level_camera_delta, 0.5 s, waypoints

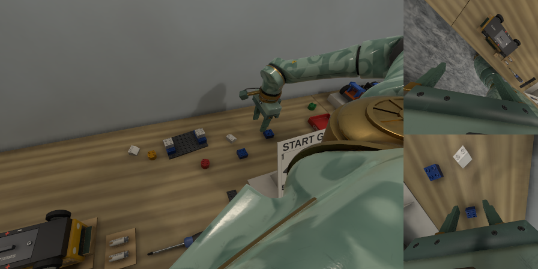R 221 522 496, 0 100 0, -24 0 97, 54. L -488 173 -118, 0 100 0, 71 0 71, 110. Base. Head -45 50. Camera 601, 0 77 64, 100 0 0

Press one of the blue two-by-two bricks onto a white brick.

R555510504500503500500 L500500500 B500500500
